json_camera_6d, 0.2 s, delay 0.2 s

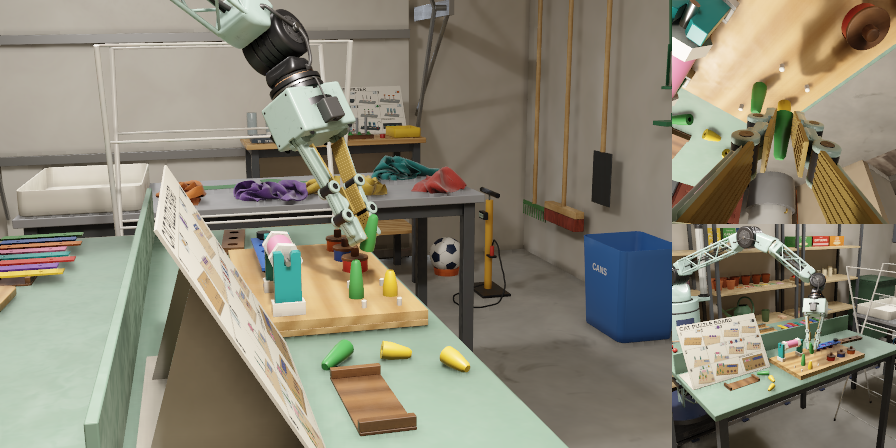R 39 5 1278, 41 90 -12, 69 -22 69, 21. Base. Camera 396, -2 -98 -20
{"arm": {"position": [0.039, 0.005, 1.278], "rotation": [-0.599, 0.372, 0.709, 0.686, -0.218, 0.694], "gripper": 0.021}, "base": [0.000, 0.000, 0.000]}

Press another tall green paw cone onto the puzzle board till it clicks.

{"arm": {"position": [0.057, 0.048, 1.319], "rotation": [-0.501, 0.658, 0.562, 0.626, -0.173, 0.760], "gripper": 0.000}, "base": [0.000, 0.000, 0.000]}
